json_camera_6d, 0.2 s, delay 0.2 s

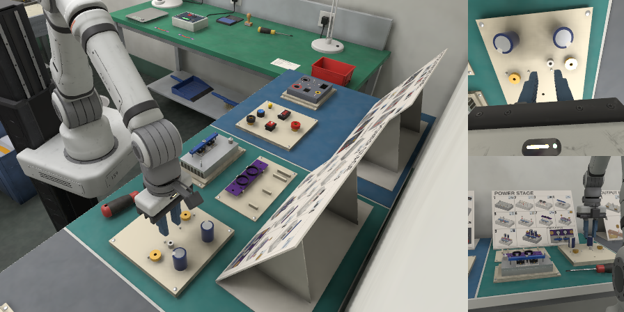R -138 147 727, -3 75 66, -60 51 -61, 26. Camera 671, 3 -76 -65
{"arm": {"position": [-0.138, 0.147, 0.727], "rotation": [0.801, 0.409, -0.437, -0.598, 0.515, -0.614], "gripper": 0.026}}

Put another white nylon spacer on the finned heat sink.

{"arm": {"position": [-0.142, 0.174, 0.737], "rotation": [0.801, 0.408, -0.438, -0.598, 0.509, -0.619], "gripper": 0.026}}
